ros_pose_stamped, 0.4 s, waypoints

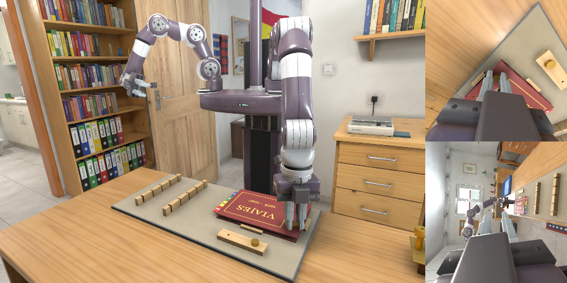R 412 -203 350, 32 94 -13, 26 -22 -94, 26. L 450 422 41, 0 0 -100, 64 -77 0, 17. Base. Camera 959 629 415, -71 -64 -29, -65 75 -6
right_pose: {position: {x: 0.4124, y: -0.2026, z: 0.3502}, orientation: {x: -0.753, y: 0.002, z: -0.210, w: 0.623}}
right_gripper: {position: 0.0265}
left_pose: {position: {x: 0.4497, y: 0.4224, z: 0.0410}, orientation: {x: 0.940, y: 0.341, z: -0.003, w: 0.001}}
left_gripper: {position: 0.0169}
base: {forward: 0.0000, left: 0.0000, turn_left: 0.000}

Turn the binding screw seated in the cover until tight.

right_pose: {position: {x: 0.4120, y: -0.2031, z: 0.3503}, orientation: {x: -0.754, y: 0.002, z: -0.210, w: 0.623}}
left_pose: {position: {x: 0.4482, y: 0.4216, z: 0.0411}, orientation: {x: 0.990, y: -0.142, z: -0.004, w: 0.003}}
left_gripper: {position: 0.0134}
base: {forward: 0.0000, left: -0.0002, turn_left: -0.001}
